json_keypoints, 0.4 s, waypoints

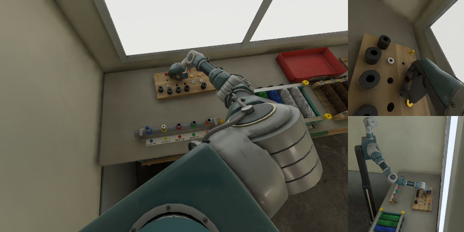R 581 -378 25, 1 -1 -100, 82 58 0, 8, tips 17 30 106, 18 62 107, 7 43 73, -10 40 65, -21 39 58. Base. Head -34 66. Camera 102 -39 755, 33 -23 -91, -57 -82 0
{"arm": {"points": [580.0, -376.1, 145.5, 570.0, -385.6, 25.4, 592.7, -369.6, 25.5], "thumb": [17.1, 29.8, 106.1], "index": [18.0, 61.6, 107.2], "middle": [6.7, 43.4, 73.1], "ring": [-9.7, 39.9, 64.9], "little": [-21.3, 39.2, 58.3]}, "base": [0.0, 0.0, 0.000], "head": [-0.602, 1.151]}

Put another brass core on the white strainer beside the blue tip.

{"arm": {"points": [579.5, -376.0, 176.4, 571.1, -384.3, 56.4, 590.3, -370.7, 56.4], "thumb": [17.9, 31.4, 105.7], "index": [19.0, 57.6, 106.2], "middle": [6.7, 43.4, 68.4], "ring": [-9.7, 39.9, 60.6], "little": [-20.3, 40.2, 55.1]}, "base": [-0.2, 0.0, 0.000]}
